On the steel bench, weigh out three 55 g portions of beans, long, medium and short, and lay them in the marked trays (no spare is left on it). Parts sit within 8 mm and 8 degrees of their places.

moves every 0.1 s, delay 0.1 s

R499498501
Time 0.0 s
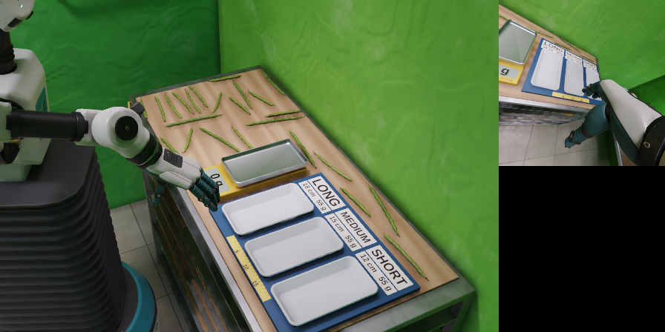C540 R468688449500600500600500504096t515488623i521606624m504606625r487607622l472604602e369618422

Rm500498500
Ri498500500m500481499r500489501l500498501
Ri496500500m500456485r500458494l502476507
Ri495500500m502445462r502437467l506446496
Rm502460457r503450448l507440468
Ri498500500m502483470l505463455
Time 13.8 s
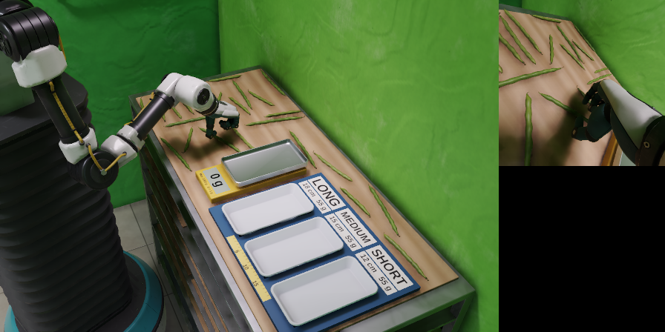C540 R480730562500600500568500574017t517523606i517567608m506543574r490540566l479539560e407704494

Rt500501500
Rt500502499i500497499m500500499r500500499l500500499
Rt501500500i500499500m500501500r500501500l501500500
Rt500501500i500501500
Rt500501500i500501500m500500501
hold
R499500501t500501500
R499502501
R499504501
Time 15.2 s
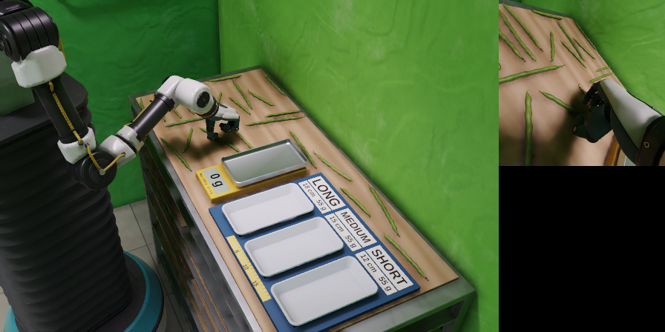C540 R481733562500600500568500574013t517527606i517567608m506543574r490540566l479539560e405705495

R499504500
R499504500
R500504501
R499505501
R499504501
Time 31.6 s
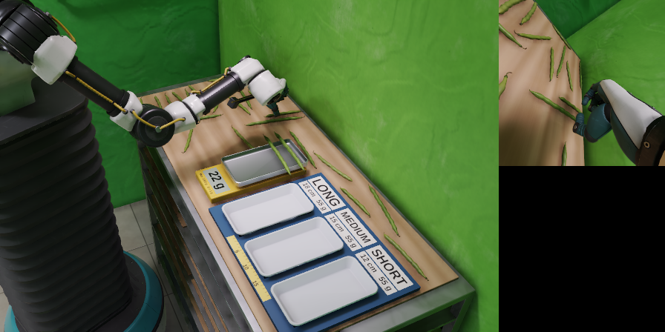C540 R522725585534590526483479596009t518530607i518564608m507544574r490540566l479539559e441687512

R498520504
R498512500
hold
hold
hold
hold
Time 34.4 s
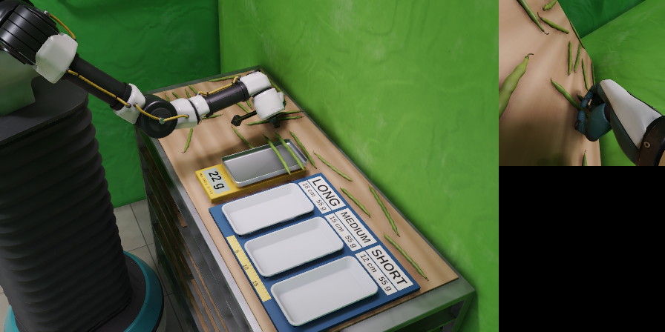C540 R522738588535590528477480595000t517534606i519555609m507544574r490540566l479539559e442685519

Rt500502499i500498498m500500499r500500498l500500499
R499494500t500502499m500500497r500500497l500500498
R499487500t500502499i500498499l500500497
R499481500t500502499m500500497r500500497
R498479499m500500497l500500498
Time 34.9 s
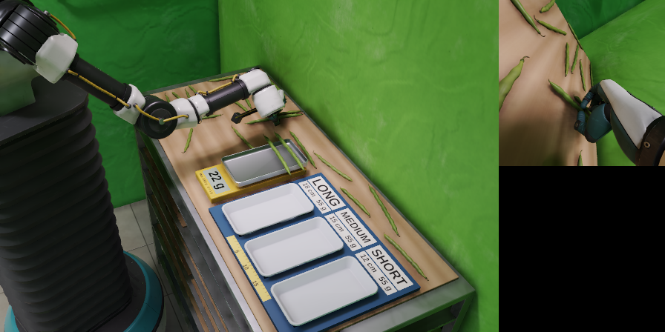C540 R522734588535590528477479595000t517534606i519555608m507544571r490540563l479540557e442685518

R498483499r500501498
R499491500
hold
hold
R498496499
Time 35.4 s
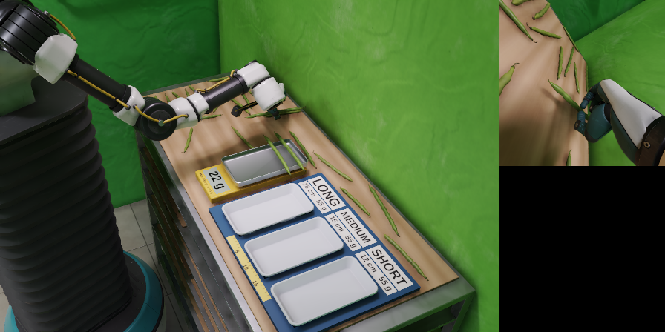C540 R522730587535590528477480595000t517534606i519555608m507544568r490541561l479540555e442685517

R497485493501504500500
R496475483500511500500
R494477469500521500500
R492483458500529500500
R491489453501532500500
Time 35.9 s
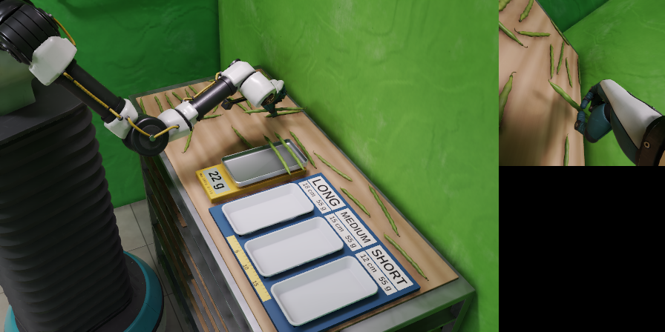C540 R520722577540590519499479598000t517534606i519555608m507544568r490541561l479540555e437690507

R491491452501533500500t500503499i500496499m500500499r499500499l500501499
R492493453500534500500r499501498
R493493453500534499500i501496498m500500499
R494493452500534499500m500500499l501500499
R494494452500534499500
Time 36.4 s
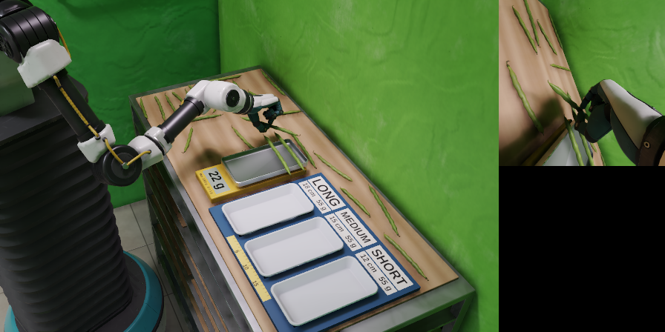C540 R517718551544590494555478580000t517534607i519554608m507544567r490542560l478541554e424696486

R494497454499533500500
R495501457499530500500
R496509465499525500500
R497517475499518500500
R498521487499510500500
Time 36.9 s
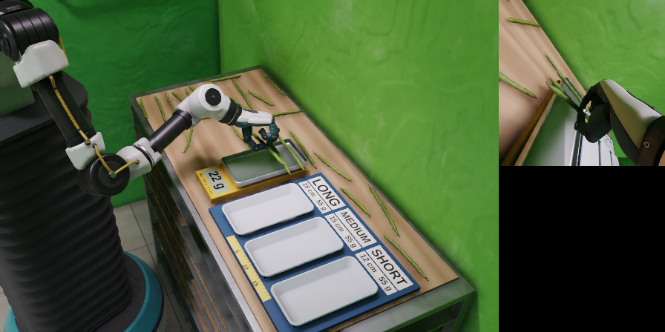C540 R514721527535590473589477539000t517534607i519554608m507544567r490542559l479541554e417696477

R500518496
R500510501
hold
R499499501
hold
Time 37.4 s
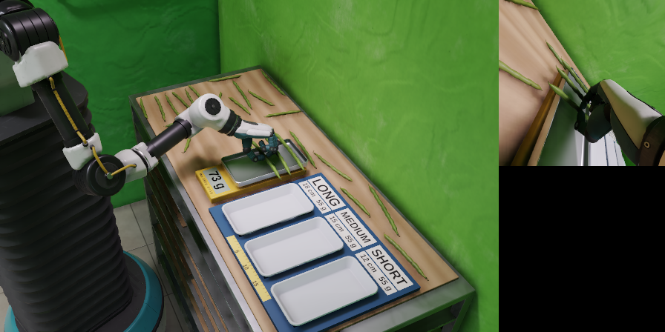C540 R514726526534589471590477537000t517534607i519554608m507544567r490542559l479541554e415698479

hold
hold
Rt500502499i500499499
Rt501500500i500499500
Rt500498500i500502500
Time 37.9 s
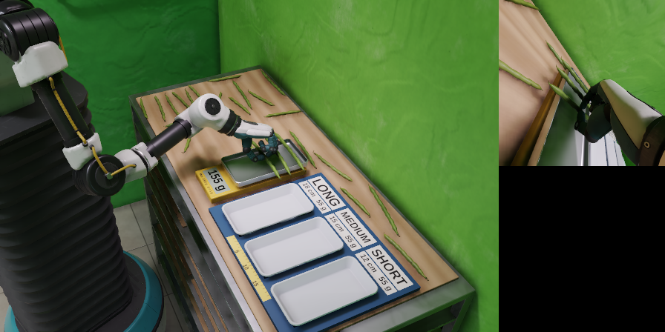C540 R514726526534589471590477537000t517534607i519554608m507544567r490542559l479541554e415698479

Rt500495500i500504500
Rt500493501i499510500m500500502r500500502l500500501
Rt500497500m500500504r500498503l500499503
Ri499505500m500500505r500499505l500499504
Rt500502499m499500505r500499503l501499504
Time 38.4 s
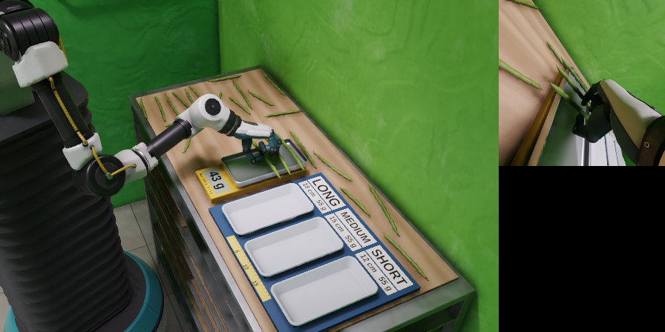C540 R514726526534589471590478537010t517528607i518563608m507544570r490541562l478540556e415698479

R497490503500498500500r500500502
R494475506500495501500r500500502
R484473517500488502500m500500501l500500501
R470484532500476504500
R460497542500468506500
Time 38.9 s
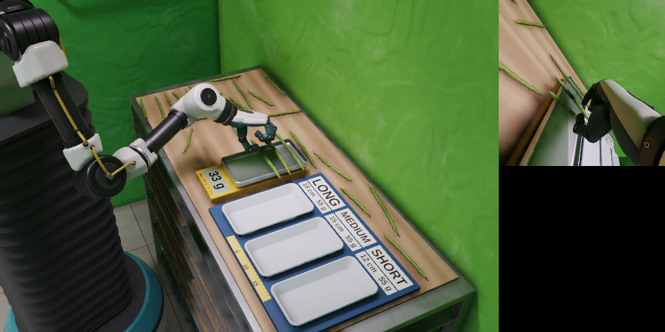C540 R507718533536591478582480554009t517530606i518564608m506544574r490540566l479539559e415696476

R458504546500466507500
R458509547500466507500
R458509548499465507500
R459509548498466507500
R459510548497466507500
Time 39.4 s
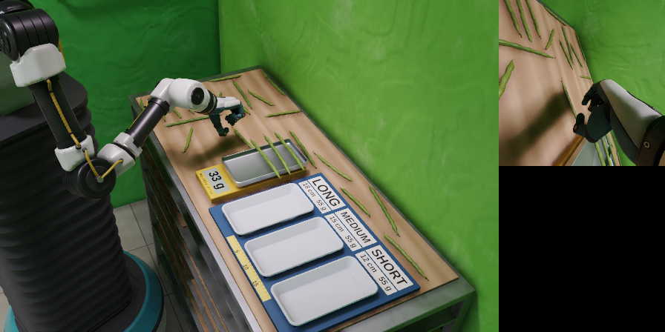C540 R484722558532595498536490593009t517530606i518564608m506544574r490540566l478539560e407702485

R459509548497465506500
R460509547496466505500
R462509545496469505500
R466509540496472504500
R474510530497478503500
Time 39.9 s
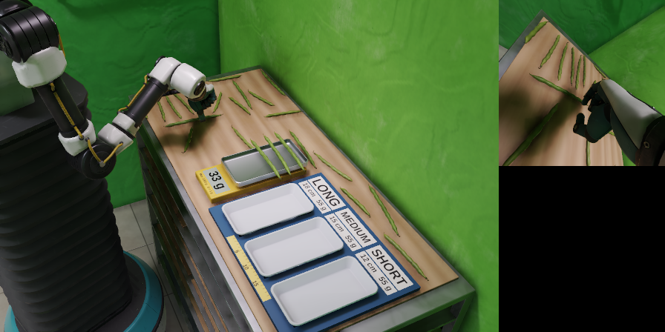C540 R465727580523597506483498599009t517530606i518564608m506544574r490540566l478539560e402706506

R483513520498486502500
R490511511499493501500
R495505504
hold
R499499500500500500500
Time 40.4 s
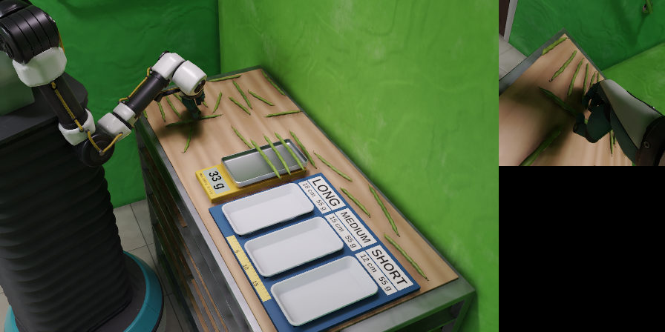C540 R458733588520598507465500594009t517530606i518564608m506544574r490540566l478539560e399706519

hold
R500502500
R500509500500499500500
R499513499
R498512499
R499507500
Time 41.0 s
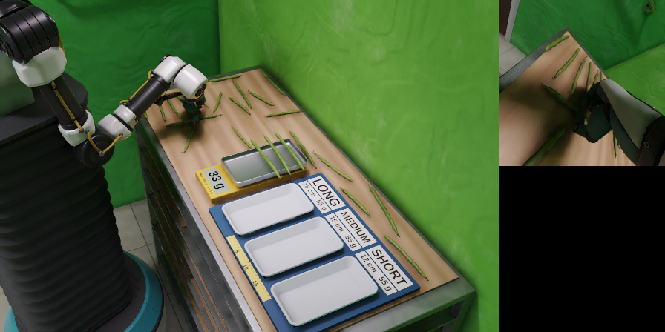C540 R459736588519598508464500593009t517530606i518564608m506544574r490540566l478539560e399706518

R499503501
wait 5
R499499501i499500501
hold
hold
hold
Rt500505500i500495500
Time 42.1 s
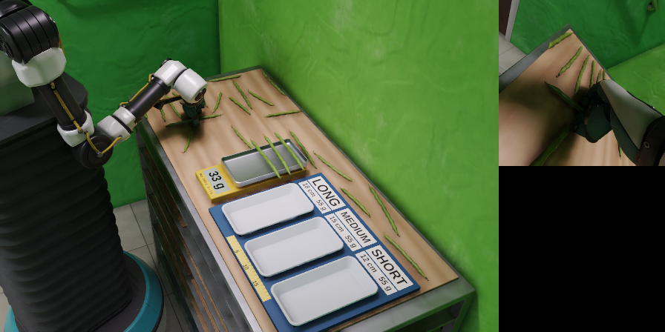C540 R458739588519598508464500593008t517530606i518563608m506544574r490540566l478539560e398706518

Ri501495500
Ri501495500
Ri501495500
Rt500499500i500495500
Rt500496500i500495500
